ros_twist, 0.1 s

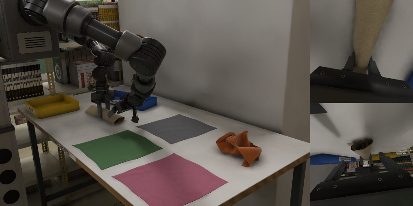R 405 -111 60, 1 84 -55, -100 -4 -8, 101. L 390 22 14, -2 0 -100, 100 8 -2, 33. Base. Camera -282 -1322 514, 57 77 -29, 80 -60 -4

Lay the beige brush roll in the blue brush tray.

right_twist: {linear: {x: 0.000, y: 0.000, z: 0.000}, angular: {x: 0.00, y: 0.00, z: 0.00}}
right_gripper: {position: 0.101}
left_twist: {linear: {x: 0.017, y: 0.006, z: -0.001}, angular: {x: 0.00, y: 0.00, z: 0.00}}
left_gripper: {position: 0.045}
cmd_vel: {linear: {x: 0.000, y: 0.000}, angular: {z: 0.00}}
